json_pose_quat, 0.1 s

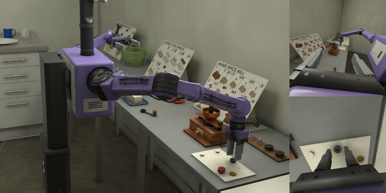R 547 -501 45, 0 0 -100, 10 -99 0, 41. L 371 322 344, 31 -95 -7, -95 -30 -7, 94. Base. Camera -345 -1723 784, 35 88 -32, 93 -36 3
{"right": {"position": [0.547, -0.501, 0.045], "rotation": [0.001, 0.999, 0.051, -0.001], "gripper": 0.041}, "left": {"position": [0.371, 0.322, 0.344], "rotation": [0.382, 0.577, -0.449, 0.565], "gripper": 0.094}, "base": [0.000, 0.000, 0.000]}

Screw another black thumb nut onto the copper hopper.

{"right": {"position": [0.547, -0.501, 0.027], "rotation": [0.002, 0.999, 0.051, 0.001]}, "left": {"position": [0.371, 0.323, 0.344]}}
